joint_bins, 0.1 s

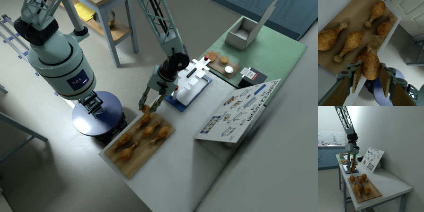R joints -22 42 112 -28 50 -74, 641 115 125, -16 -45 -88, -85 -39 36, 42. Torso joints 224. Base. Camera 982 -157 956, -32 35 -88, 74 67 -1

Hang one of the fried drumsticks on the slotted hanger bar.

119 128 133 114 129 144 48 128 128 128 128
